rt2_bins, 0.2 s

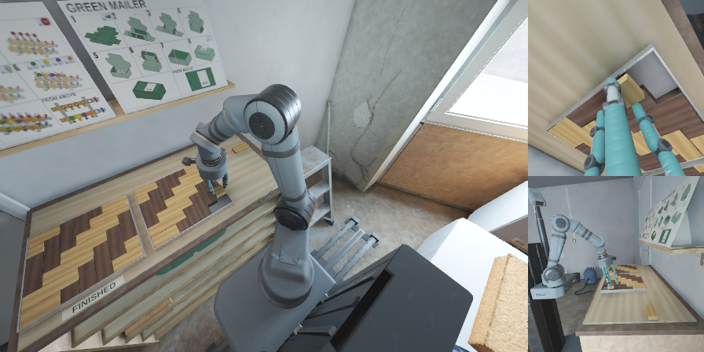R 491 -6 70, 23 0 -97, -97 0 -23, 52. Base. Camera 2 120 660, 52 -41 -75, -62 -79 0

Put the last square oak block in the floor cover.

0 128 128 128 123 129 128 172 128 128 128
